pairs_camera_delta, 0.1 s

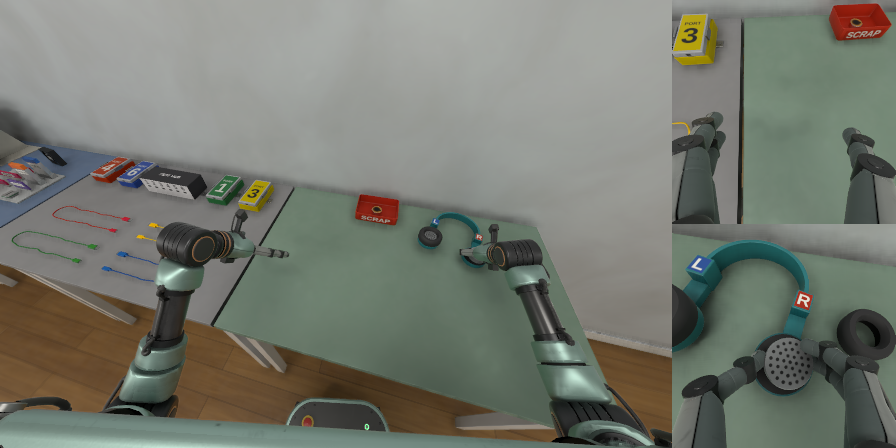R 466 96 752, 21 10 97, 98 2 -22, 40, tips 0 -27 143, 12 26 146, -12 36 147. L -209 60 635, 24 10 97, 92 29 -26, 126, tips 0 75 145, 12 -74 147, -12 -74 147. Base. Camera 1461, 0 -67 -74

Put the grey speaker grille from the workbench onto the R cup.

R: position x=+1 y=+3 z=+1 rotation rx=-1.9 ry=-0.1 rz=+0.3 grip=-15 thumb thumb_x=+0 thumb_y=+31 thumb_z=-13 index index_x=+0 index_y=-27 index_z=-10 middle middle_x=+0 middle_y=-32 middle_z=-9 | L: position x=+2 y=-1 z=+2 rotation rx=-0.1 ry=-0.1 rz=+0.1 thumb thumb_x=+0 thumb_y=+0 thumb_z=+0 | base forward=+0 left=+0 turn_left=+0.0
